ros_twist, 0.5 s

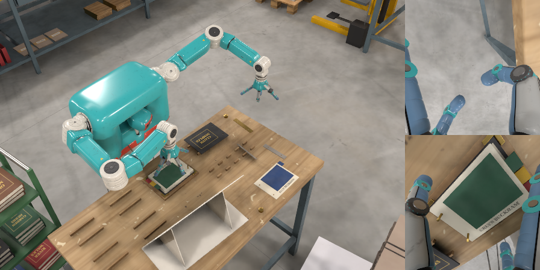R 354 -26 100, 1 0 -100, -100 4 -1, 126, tips 0 -73 123, 94 0 111, 0 72 124, -96 0 109. L 354 635 63, 0 -1 -100, 45 -89 1, 33, tips 0 24 112, 96 0 109, 0 -23 111, -96 0 109. Base. Camera 1313 -795 1494, -50 50 -71, 74 67 -4

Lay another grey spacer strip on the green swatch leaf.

right_twist: {linear: {x: -0.001, y: 0.000, z: 0.002}, angular: {x: 0.00, y: 0.00, z: 0.00}}
right_gripper: {position: 0.126}
right_thumb: {thumb_x: 0.000, thumb_y: 0.000, thumb_z: 0.000}
right_index: {index_x: -0.002, index_y: 0.000, index_z: 0.002}
right_middle: {middle_x: 0.000, middle_y: 0.000, middle_z: 0.000}
right_ring: {ring_x: 0.000, ring_y: 0.000, ring_z: 0.000}
left_twist: {linear: {x: -0.001, y: 0.000, z: 0.001}, angular: {x: 0.00, y: 0.00, z: 0.00}}
left_gripper: {position: 0.034}
left_thumb: {thumb_x: 0.000, thumb_y: 0.000, thumb_z: 0.000}
left_index: {index_x: 0.000, index_y: 0.000, index_z: 0.000}
left_middle: {middle_x: 0.000, middle_y: 0.000, middle_z: 0.000}
left_ring: {ring_x: 0.000, ring_y: 0.000, ring_z: 0.000}
cmd_vel: {linear: {x: 0.001, y: 0.003}, angular: {z: -0.071}}
